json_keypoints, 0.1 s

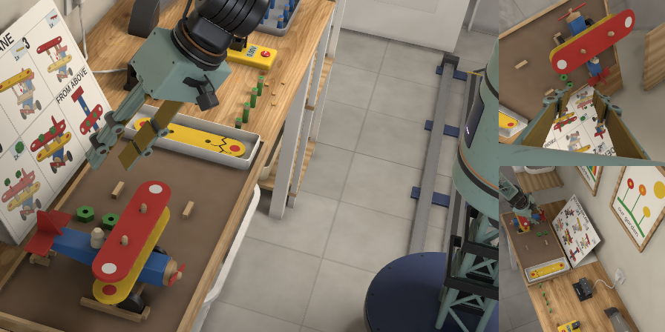R 744 578 206, 46 16 -87, 53 74 42, 59. Camera 352 1591 1076, 13 -77 -63, -96 -25 12
{"arm": {"points": [688.9, 558.4, 311.0, 722.8, 549.1, 189.7, 764.8, 607.2, 222.6]}}

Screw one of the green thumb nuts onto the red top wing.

{"arm": {"points": [697.0, 562.2, 303.1, 732.3, 540.3, 184.2, 768.8, 603.5, 208.2]}}
